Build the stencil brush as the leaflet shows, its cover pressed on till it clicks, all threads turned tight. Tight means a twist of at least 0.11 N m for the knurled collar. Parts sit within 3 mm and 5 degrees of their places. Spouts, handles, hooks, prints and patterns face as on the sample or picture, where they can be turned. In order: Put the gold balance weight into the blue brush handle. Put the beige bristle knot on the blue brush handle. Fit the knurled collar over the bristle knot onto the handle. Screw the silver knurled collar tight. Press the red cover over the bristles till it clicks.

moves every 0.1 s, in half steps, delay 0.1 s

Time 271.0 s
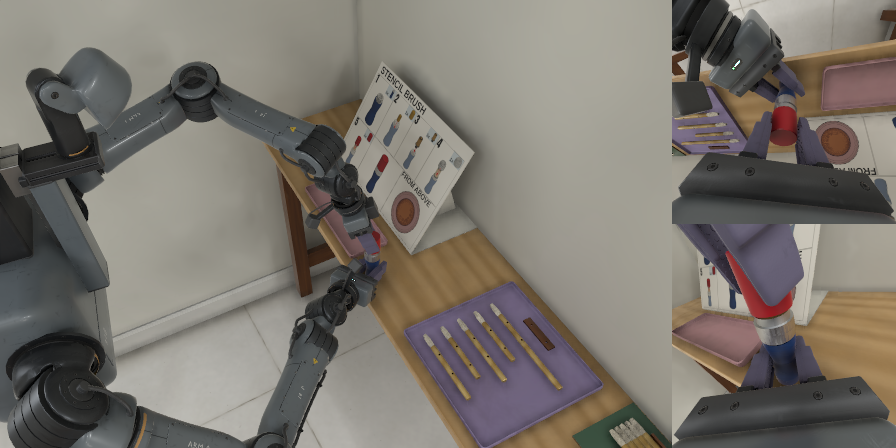C547 R511785481552526581584500446031e457757350 L509764476531595503490500599035e425681509

L500508500
L500508500
L500508500
L500510500
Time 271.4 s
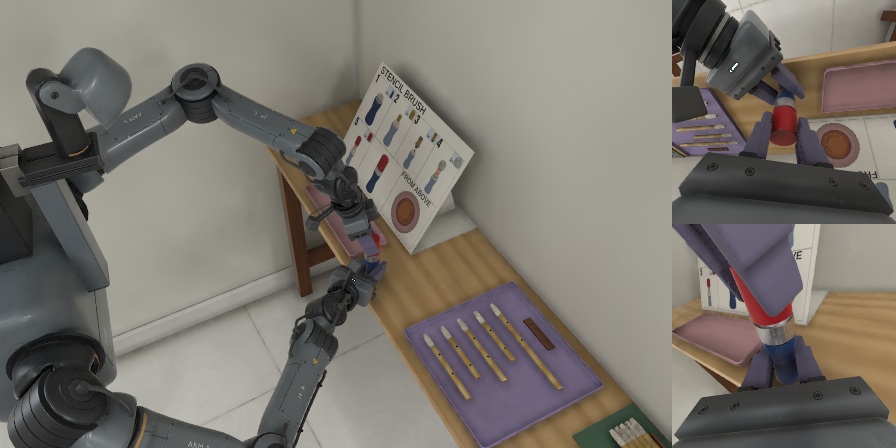C547 R511785481552526581584500446031e457757350 L509765476531595503490500599035e425682509

L500512500
L500518500
L500522500
L498528499
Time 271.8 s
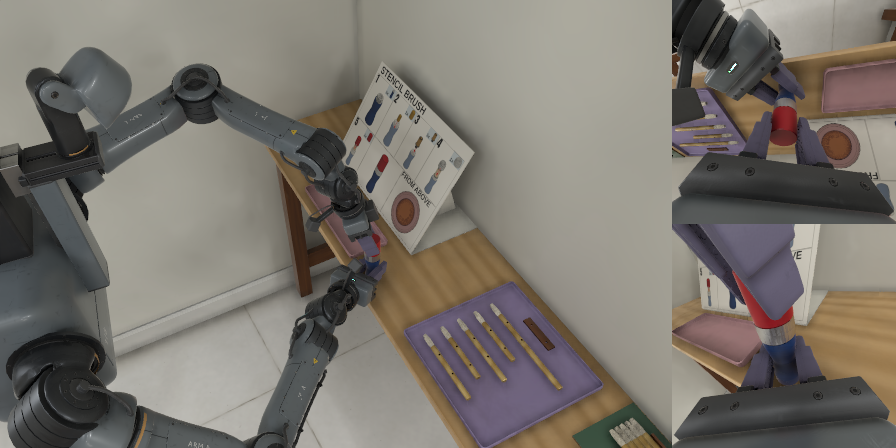C547 R512785481552526581584500446031e457757350 L509766477531595503490500599035e425682509

L498532499
hold
L497532500500500503500
hold
